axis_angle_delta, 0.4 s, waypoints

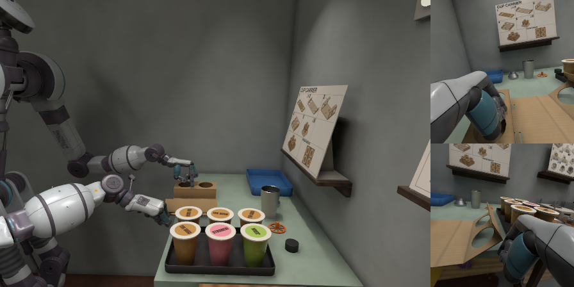R 630 -116 814, 40 26 -88, 84 -49 24, 0, tips 30 55 100, 26 60 153, 8 54 93. L 718 168 869, 38 -38 -84, -93 -20 -32, 0, tips 30 -54 100, 26 -61 154, 8 -55 93. Base. Camera 764 -991 1335, 6 97 -22, 100 -6 2

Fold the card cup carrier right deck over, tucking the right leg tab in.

right position: 0.3 6.2 -0.6; rotation: 0.61 0.79 -0.01 0.7; thumb: 0.1 0.0 0.0; index: -0.1 0.3 0.1; middle: 0.0 0.0 0.0
left position: 0.0 0.0 -1.6; rotation: 0.20 0.98 0.03 1.4; thumb: 0.1 0.0 0.0; index: 0.0 0.3 -0.1; middle: 0.0 0.0 0.0
base: 0.0 0.0 0.0
